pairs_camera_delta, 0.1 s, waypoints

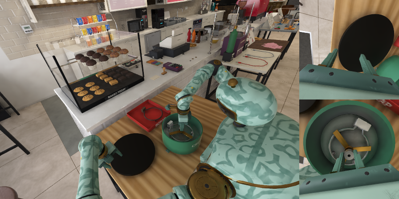R 191 163 813, 8 81 59, 13 -59 80, 27. L -183 318 714, 30 62 73, 66 -68 32, 69. Base. Camera 730, -8 -80 -59

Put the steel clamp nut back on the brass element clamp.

R: position x=+0 y=+2 z=+2 rotation rx=+0.3 ry=+0.4 rz=+0.6 grip=-10 | L: position x=+0 y=+0 z=+0 rotation rx=+0.6 ry=+0.2 rz=-0.3 | base forward=-1 left=+0 turn_left=+0.0
